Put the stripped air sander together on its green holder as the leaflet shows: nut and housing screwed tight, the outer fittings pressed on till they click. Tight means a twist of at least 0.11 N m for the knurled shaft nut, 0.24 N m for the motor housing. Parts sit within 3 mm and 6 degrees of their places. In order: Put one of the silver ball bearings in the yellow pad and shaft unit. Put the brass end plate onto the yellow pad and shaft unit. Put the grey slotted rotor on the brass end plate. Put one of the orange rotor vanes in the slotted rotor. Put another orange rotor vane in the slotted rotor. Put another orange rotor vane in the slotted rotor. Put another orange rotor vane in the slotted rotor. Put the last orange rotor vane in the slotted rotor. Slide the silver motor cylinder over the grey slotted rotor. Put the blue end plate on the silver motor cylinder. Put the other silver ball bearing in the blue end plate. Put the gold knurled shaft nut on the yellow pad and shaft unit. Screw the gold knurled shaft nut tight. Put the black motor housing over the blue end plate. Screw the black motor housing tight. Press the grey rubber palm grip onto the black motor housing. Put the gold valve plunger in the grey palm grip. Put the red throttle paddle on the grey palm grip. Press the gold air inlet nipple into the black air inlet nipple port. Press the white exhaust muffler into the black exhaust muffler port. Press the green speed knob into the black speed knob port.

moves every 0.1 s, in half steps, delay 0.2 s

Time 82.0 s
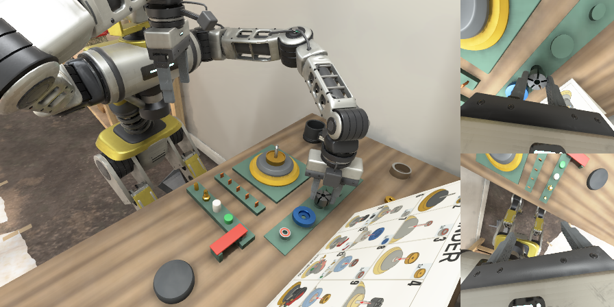C539 R471556376500600500484500401092e440519313 L556616353500600500594500467035e545542425

L448442571
L448444571
L448448571
L446462571e501466563
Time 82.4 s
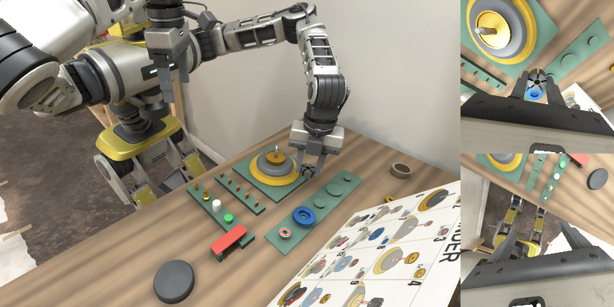C539 R471556376500600500484500401092e440519313 L545604368500600499594499467035e548532440

L448480569e499472558
L458496557
L471504540
L486504520
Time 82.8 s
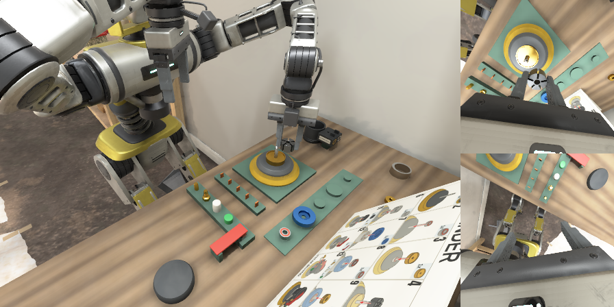C539 R471556376500600500484500401092e440519313 L534597382501600499594499467035e548526453

hold
hold
hold
L500510500
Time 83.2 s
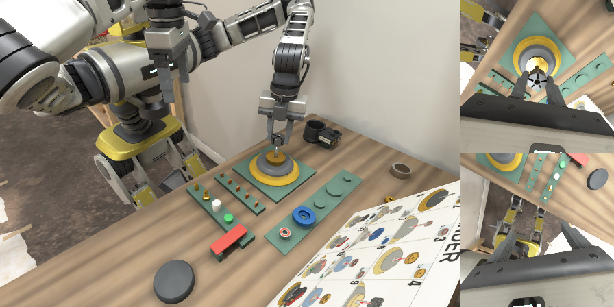C539 R471556376500600500484500401092e440519313 L532598386500600500594500467035e548527455

L499522503
L499530503
L500532500
L500536500
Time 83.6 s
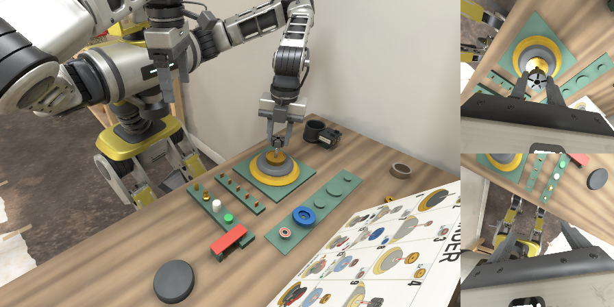C539 R471556376500600500484500401092e441519313 L531600386500600500594500467035e548528454

L501540502
L500532500
L500522500
hold
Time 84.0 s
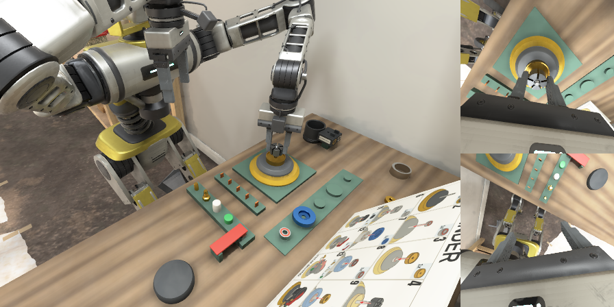C539 R471556376500600500484500401092e440519313 L532609386500600500594500467035e550532453

hold
hold
L500502500500500500509
hold
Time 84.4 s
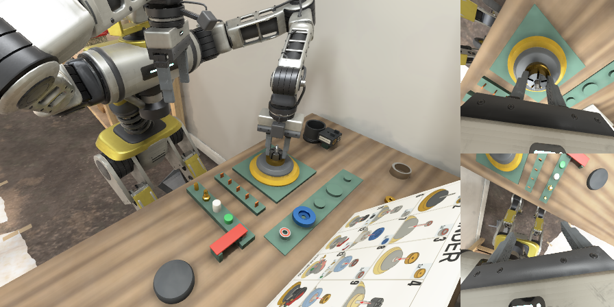C539 R471556376500600500484500401092e441519313 L532611386500600500594500467035e550533452

hold
hold
L500484500
L500458500e494478506
